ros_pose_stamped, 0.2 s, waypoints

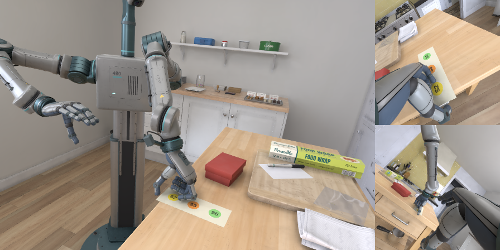R 498 -82 124, 37 60 -71, 37 61 71, 93, tips 15 -10 122, 21 103 119, 4 105 123, -13 105 119, -28 102 98. L 660 181 -6, 5 -28 -96, -47 -85 23, 33, tips 18 -4 119, 19 -68 98, 6 -36 87, -9 -32 78, -18 -32 70. Camera 1192 103 382, -94 17 -30, 15 98 10
right_pose: {position: {x: 0.4977, y: -0.0818, z: 0.1244}, orientation: {x: 0.248, y: 0.890, z: 0.367, w: 0.104}}
right_gripper: {position: 0.0931}
right_thumb: {thumb_x: 0.0149, thumb_y: -0.0097, thumb_z: 0.1220}
right_index: {index_x: 0.0213, index_y: 0.1034, index_z: 0.1191}
right_middle: {middle_x: 0.0040, middle_y: 0.1051, middle_z: 0.1229}
right_ring: {ring_x: -0.0125, ring_y: 0.1054, ring_z: 0.1195}
right_little: {little_x: -0.0284, little_y: 0.1015, little_z: 0.0984}
left_pose: {position: {x: 0.6601, y: 0.1805, z: -0.0060}, orientation: {x: 0.960, y: -0.238, z: 0.057, w: 0.134}}
left_gripper: {position: 0.0330}
left_thumb: {thumb_x: 0.0178, thumb_y: -0.0040, thumb_z: 0.1190}
left_index: {index_x: 0.0189, index_y: -0.0676, index_z: 0.0985}
left_middle: {middle_x: 0.0060, middle_y: -0.0364, middle_z: 0.0871}
left_ring: {ring_x: -0.0088, ring_y: -0.0319, ring_z: 0.0783}
left_little: {little_x: -0.0181, little_y: -0.0323, little_z: 0.0702}

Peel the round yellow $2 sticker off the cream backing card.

right_pose: {position: {x: 0.5002, y: -0.0818, z: 0.1230}, orientation: {x: 0.249, y: 0.890, z: 0.367, w: 0.103}}
right_ring: {ring_x: -0.0126, ring_y: 0.1053, ring_z: 0.1195}
left_pose: {position: {x: 0.6559, y: 0.1748, z: -0.0220}, orientation: {x: 0.960, y: -0.237, z: 0.047, w: 0.143}}
left_gripper: {position: 0.0374}
left_thumb: {thumb_x: 0.0184, thumb_y: -0.0041, thumb_z: 0.1191}
left_index: {index_x: 0.0172, index_y: -0.0755, index_z: 0.1053}
left_middle: {middle_x: 0.0060, middle_y: -0.0364, middle_z: 0.0872}
left_ring: {ring_x: -0.0088, ring_y: -0.0321, ring_z: 0.0779}
left_little: {little_x: -0.0182, little_y: -0.0324, little_z: 0.0700}
